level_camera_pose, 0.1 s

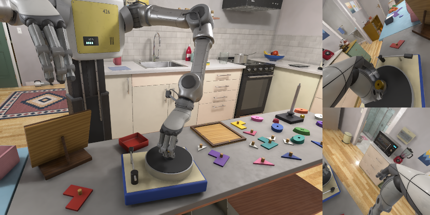R -215 80 397, 0 100 0, 66 0 -76, 104, tips 9 -10 133, 25 112 135, 7 113 135, -11 113 131. L 41 379 561, 1 100 0, 52 -1 85, 34, tips 14 -25 134, 25 -76 135, 7 -76 135, -11 -76 132. Camera 504, 1 37 93, 100 -3 0
R446520349500600500566500424104t500500500i500500500m500500500r500500500 L510595390501600500552499585034t500500500i500500500m500500500r500500500

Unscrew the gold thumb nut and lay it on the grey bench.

L510595390500600500585500553034m500499499r500501500
